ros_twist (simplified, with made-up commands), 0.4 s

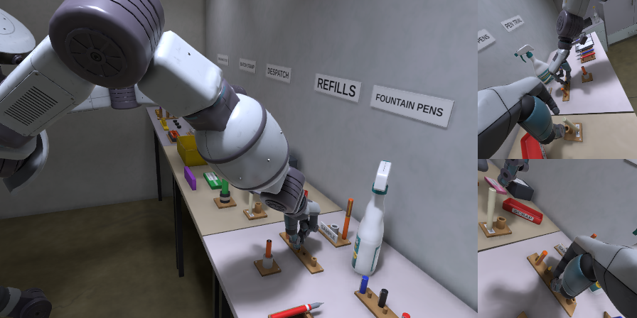R 660 -644 46, 9 0 -100, 100 2 9, 0, tips 21 44 153, 25 69 155, 9 53 88. L 705 -409 158, 0 0 -100, -7 100 0, 13, tips 21 -34 153, 23 -82 155, 8 -54 93. Camera 26 -1035 559, 66 66 -36, 72 -69 3

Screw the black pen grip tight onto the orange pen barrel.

right_twist: {linear: {x: 0.000, y: 0.001, z: 0.013}, angular: {x: 0.00, y: 0.00, z: 0.00}}
right_gripper: {position: 0.000}
right_thumb: {thumb_x: 0.000, thumb_y: 0.000, thumb_z: 0.000}
right_index: {index_x: 0.000, index_y: 0.000, index_z: 0.000}
right_middle: {middle_x: 0.000, middle_y: 0.000, middle_z: -0.011}
left_twist: {linear: {x: -0.008, y: -0.009, z: -0.003}, angular: {x: -0.04, y: 0.05, z: 0.08}}
left_gripper: {position: 0.014}
left_thumb: {thumb_x: 0.000, thumb_y: 0.000, thumb_z: 0.000}
left_index: {index_x: 0.000, index_y: 0.000, index_z: 0.000}
left_middle: {middle_x: 0.000, middle_y: 0.000, middle_z: 0.000}
